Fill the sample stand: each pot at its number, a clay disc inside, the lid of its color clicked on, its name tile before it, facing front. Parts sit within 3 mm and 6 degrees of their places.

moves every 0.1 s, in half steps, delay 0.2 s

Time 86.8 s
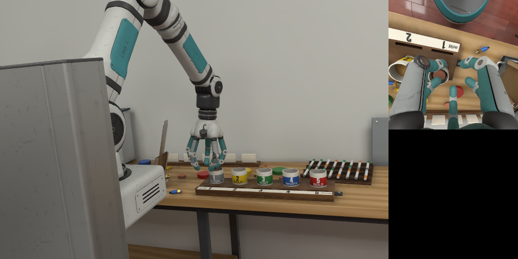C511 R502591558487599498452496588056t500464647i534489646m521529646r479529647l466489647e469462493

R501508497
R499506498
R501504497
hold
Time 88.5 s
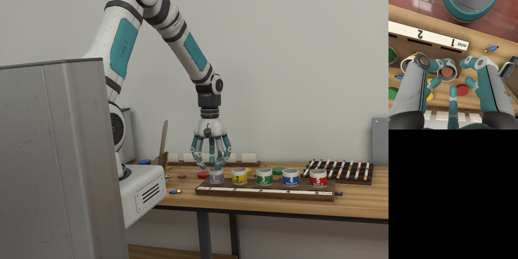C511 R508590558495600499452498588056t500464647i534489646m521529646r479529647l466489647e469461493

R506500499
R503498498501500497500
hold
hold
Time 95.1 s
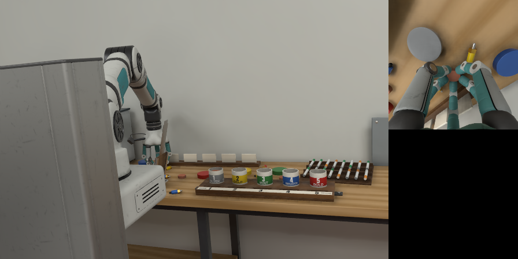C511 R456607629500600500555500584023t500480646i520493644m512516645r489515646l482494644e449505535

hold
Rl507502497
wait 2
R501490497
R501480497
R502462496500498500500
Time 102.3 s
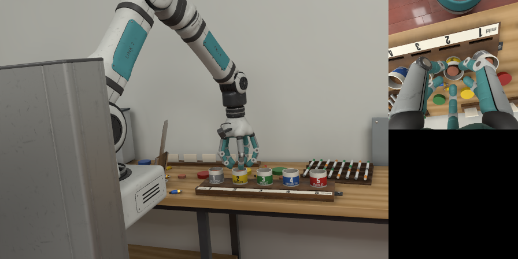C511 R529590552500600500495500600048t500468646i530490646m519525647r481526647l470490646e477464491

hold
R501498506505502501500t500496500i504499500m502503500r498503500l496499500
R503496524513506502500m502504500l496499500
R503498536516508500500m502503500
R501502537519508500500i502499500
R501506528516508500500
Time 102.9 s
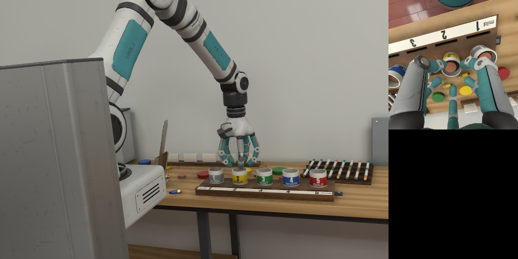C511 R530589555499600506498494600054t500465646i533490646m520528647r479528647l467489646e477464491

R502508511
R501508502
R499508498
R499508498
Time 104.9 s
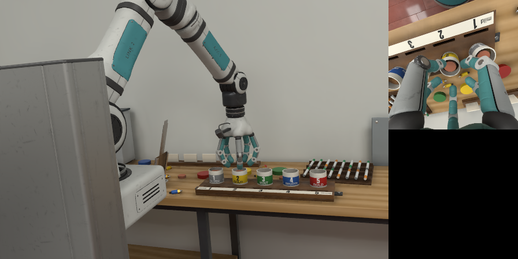C511 R529590554500600504502496600056t500464647i534489646m521529647r479529647l466489647e477464491

hold
hold
hold
R498494504500502500500t500503500i497501500m498498500r502498500l503501500
R495490510500506500500t500504499i497501499m497496499r503496499l504501499
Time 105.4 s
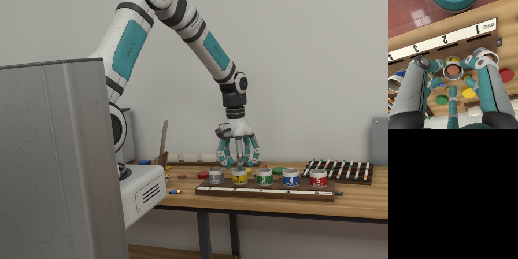C511 R529590552500600501502499600056t500464647i534489646m521529647r479529647l466489647e477464491

R488486526500512500500t500507498i492503498m494492497r506492497l508503498
R478486541498518501500t500501500i499500500m500499500r501500500l501500500
R471488560498524501500r499502501
R465490570500532500500l497499501
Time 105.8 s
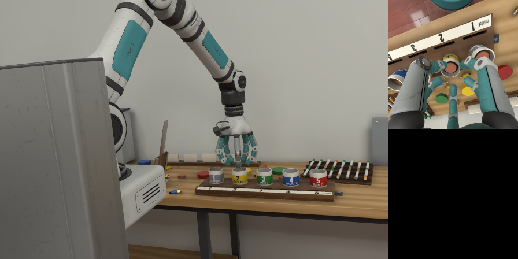C511 R528588555500600500507500600047t500468646i531490646m518525646r482525646l470490646e477464492

R465490573500536500500
R465490570498536501500
R466492567500536500500
R464494564500536500500
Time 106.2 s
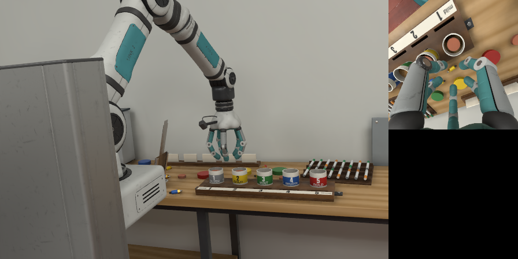C511 R521586570500600499529501596049t500468647i531490646m519526647r481526647l469490646e475467499

R461494559500536500500
R460494557500536500500
R454496551501538502500
R446498547501538502500
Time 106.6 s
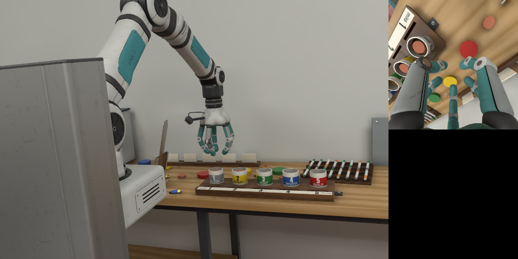C511 R513585584500600498554502584049t500467647i531490646m519526647r481527647l469490646e472472507

R439500535500536500500
R432502523500536500500
R427506507498536501500
R424510495498536501500
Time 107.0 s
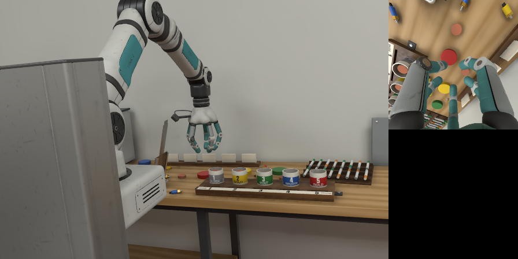C511 R502585595499600498575502566049t500467647i531490646m519526647r481527647l469490646e468475512

R428522490500536500500
R436534487501534502500
R453544489501528502500
R473546491500520500500
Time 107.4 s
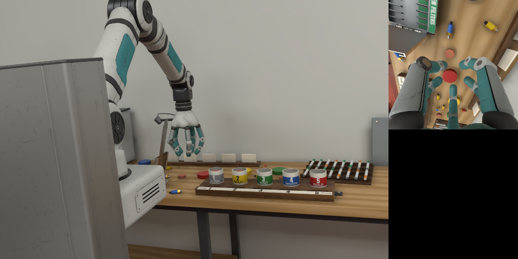C511 R485588595498600498590503543049t500467647i531490646m519526647r481527647l469490646e462473513

R488536496498514501500
R496524498500510500500
R501512497
hold
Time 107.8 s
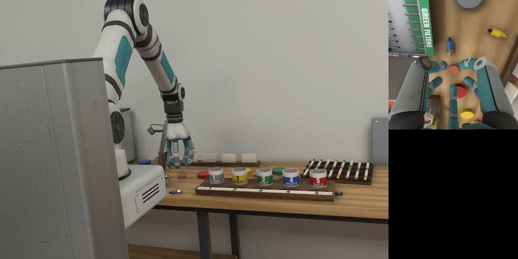C511 R478597594498600497596503528050t500467647i531490646m519526647r481527647l469490646e460475515

R501498497501500502500
R502498499
hold
hold
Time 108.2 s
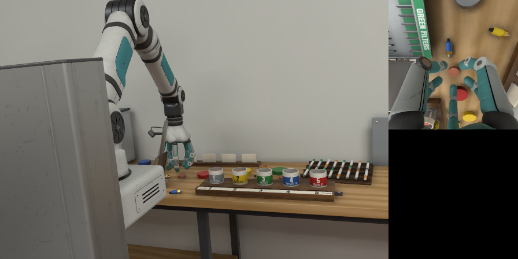C511 R478599594497600498597503526050t500467647i531490646m519526647r481527647l469490646e460476516

R501498497
hold
R502498496
hold
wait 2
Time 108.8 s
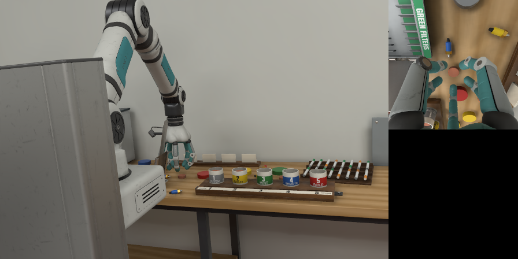C511 R478599594497600498597503526050t500467647i531490646m519526647r481527647l469490646e460476516

R506504494t500504500i498501500m498497500r502497500l503501500
R512512493i496501500m497497500r503496500l504501500
R514524492t500504500
R512530493t500501500i500500501m499499500r501499499l501500500
R506528494t500504499i496502499m497495498r503495498l505502499
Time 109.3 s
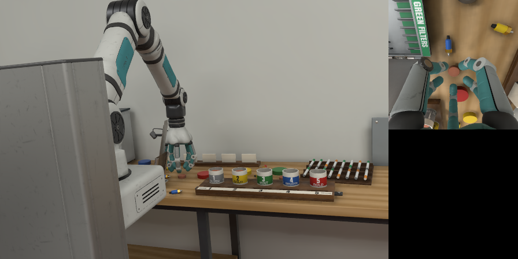C511 R480601593497600498597503526043t500471647i529490646m517524647r483524647l471491646e461476516

R502520496t500501500i498501500m500499500r500499500l501501500
R501510497
Rr499502501
Rt500499500
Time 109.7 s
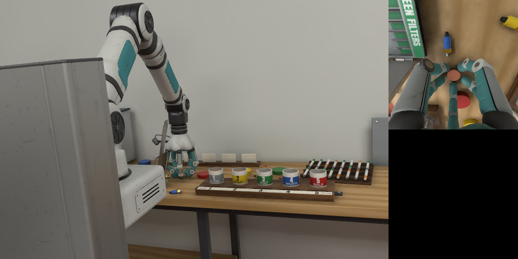C511 R481607593497600498597503526037t500473646i527491646m516521646r484521646l474492646e462479518

Rt500503500i498501500m498498500r502498500l502500500
Rt500507500i494502500m496495500r504495500l506502500
Rt500510500i491503500m494493500r506492500l509503500
Rt500505500i490503500m494492500r504494500l510503500
Rt500501500i495501500m499499500r503496500l504501500
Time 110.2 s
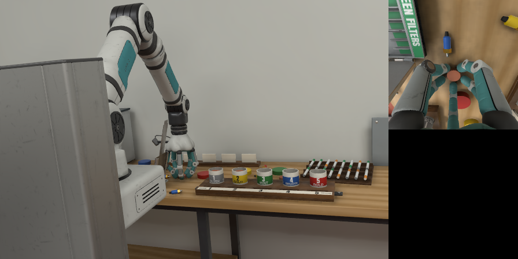C511 R481607593497600498597503526031t500477647i523493647m514519646r486519646l477493646e462479518

Rt500502499i498500499m499499499r501499499l501500500
R501502497t500506497i494502496m497495497r504495497l505502497
Rt500510496i489504494m493490494r507491494l510503494
Rt500511495i486505493m492487493r509488493l513504493
hold
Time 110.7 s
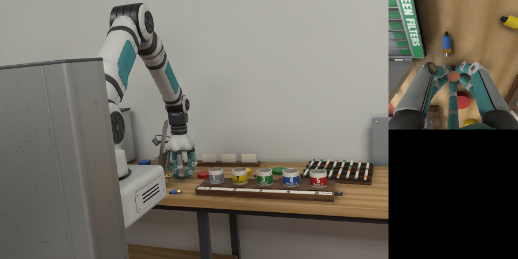C511 R481607593497600498597503526025t500480647i520494647m512517647r488516647l482494647e462479518

Ri486504493r508489493
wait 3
R501492497
R501482497
R505462497500494500500
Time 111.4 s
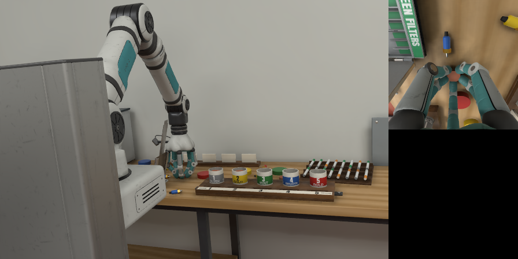C511 R481607593497600498597503526023t500481647i519494647m512516646r489515647l482494646e462479518

R511446495500488500500
R527436495500482500500
R546436491500474500500
R568446489500468500500
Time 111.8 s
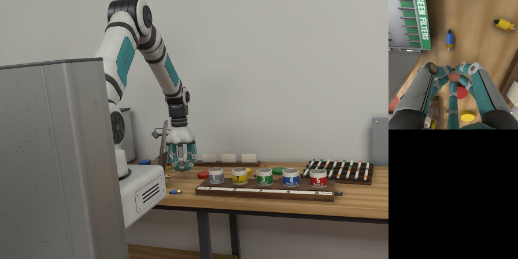C511 R482599592497600498595503532023t500481647i519494647m512516647r489515646l482494646e461476515

R582460485500464500500
R588474484500464500500
R589482481500462500500
R584488472500462500500
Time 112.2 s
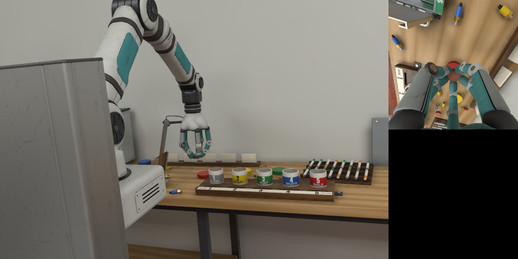C511 R498588590498600497584503554023t500481647i519494647m512516647r489515646l482494646e466473511

R578490467500462500500
R573488458500462500500
R569488451499462498500
R563488445501462497500
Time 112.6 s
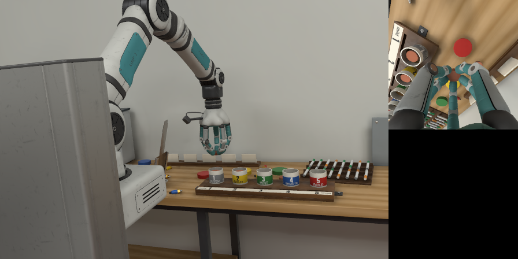C511 R515586584498600497566504575023t500481647i519494647m512516647r489515646l482494646e473474508

R559488439502462499500
R555488433500464500500
R552488428500464500500
R550490425500462500500
